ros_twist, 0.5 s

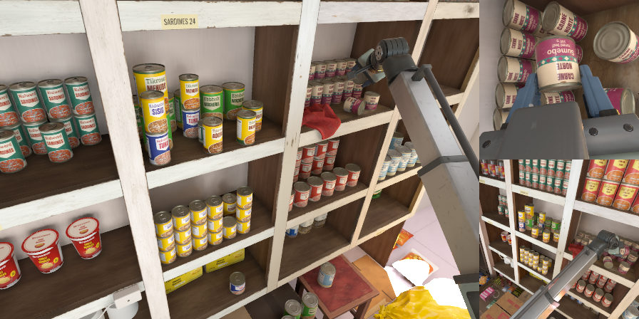R 396 -913 1373, 18 -82 -54, -71 27 -65, 53. Camera 545 188 1635, 21 -83 -52, -96 -26 3

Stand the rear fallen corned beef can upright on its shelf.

twist: {linear: {x: 0.002, y: 0.003, z: 0.020}, angular: {x: 0.24, y: -0.63, z: -0.19}}
gripper: {position: 0.040}
